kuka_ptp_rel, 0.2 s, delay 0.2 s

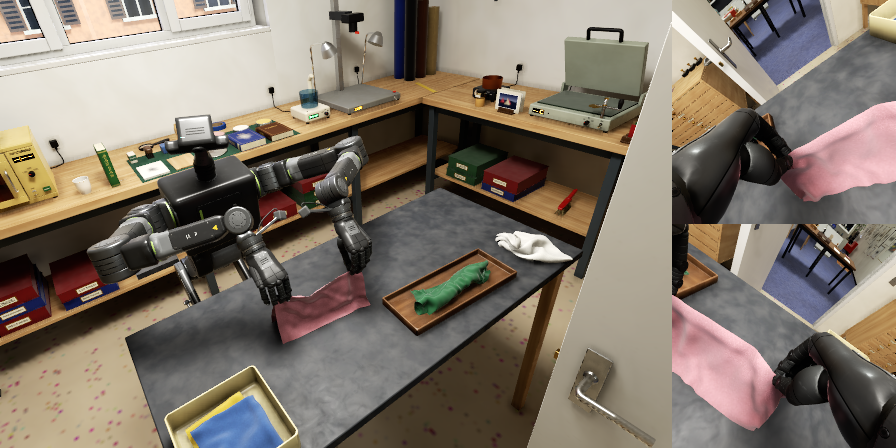R joints 116 25 -89 95 70 -80 75, 579 -34 124, 3 8 -100, 100 -2 2, 0, tips 20 46 122, 22 55 126, 5 46 122, -12 47 122, -27 49 110. L joints 124 41 -102 94 80 -67 58, 608 163 123, 1 -9 -100, -100 2 -2, 0, tips 13 -42 123, 16 -55 125, 4 -53 125, -13 -49 121, -27 -50 109. Torso joints 179. Base. Camera 1303 -333 823, -70 47 -54, 59 80 -8

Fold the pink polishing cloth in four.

R: PTP_REL {A1 1.10, A2 1.50, A3 1.03, A4 1.50, A5 1.36, A6 -1.47, A7 -0.43}
L: PTP_REL {A1 1.43, A2 -0.18, A3 0.79, A4 1.30, A5 1.50, A6 -1.79, A7 1.24}
L: SET_index({index_x 0.0, index_y 1.1, index_z 0.3})
